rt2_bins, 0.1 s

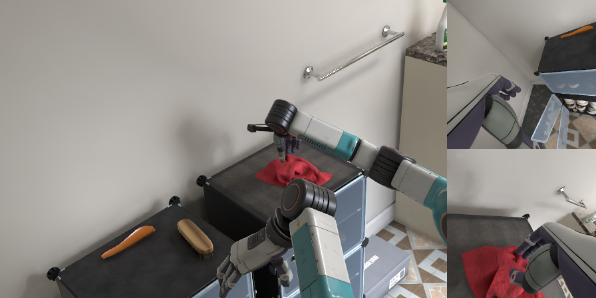R 456 -729 73, 0 0 -100, -14 -99 0, 28, tips 15 26 122, 21 69 123, 4 69 123, -12 70 120, -28 72 108. L 519 -33 248, 0 0 -100, -100 0 0, 93, tips 15 10 122, 21 -103 119, 4 -105 123, -13 -106 119, -28 -102 98. Camera 446 761 1057, 11 -84 -54, -99 -6 -10

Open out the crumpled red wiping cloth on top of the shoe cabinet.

0 128 128 125 128 128 128 178 128 128 128 128 128 128 128 128 128 128 128 128 128 128 128 128 128 128 128 128 128 0 128 128 128 128 128 128 128 128 128 128 128 128 128 128 128
